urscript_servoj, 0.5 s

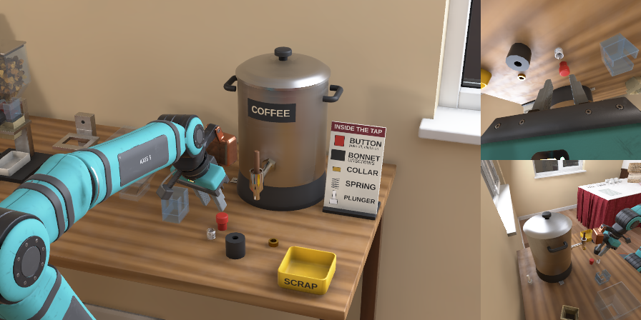R joints 17 -33 135 -7 52 16, 394 -125 892, 39 -22 -89, 50 87 0, 33. Base. Camera -1035 -331 1731, 89 9 -46, 9 -100 -2
servoj([0.2969, -0.5818, 2.3642, -0.1269, 0.9016, 0.2851])
rq_move(178)
set_base([0.000, 0.000, 0.0000])

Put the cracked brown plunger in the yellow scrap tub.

servoj([0.4524, -0.5137, 2.1248, -0.0339, 1.0603, 0.0833])
rq_move(185)
